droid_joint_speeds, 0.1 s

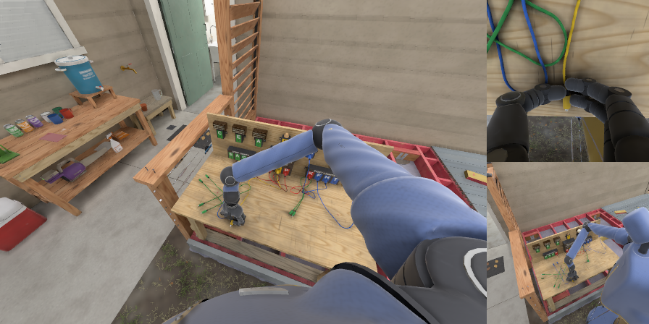R joints 73 26 -113 109 -65 -24 -65, 549 -52 5, 0 1 -100, -56 -83 -1, 1, tips 0 -14 158, 15 4 160, -15 14 161. Torso joints 914. Camera 137 -22 911, 68 -15 -72, -21 -98 0

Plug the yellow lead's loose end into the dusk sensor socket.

[0.08, 0.06, 0.11, 0.15, -0.16, 0.06, 0.49, 1.00, 0.000, 0.000, 0.000, 0.000, 0.000, 0.000, 0.000, 0.000, 0.000, 0.001]
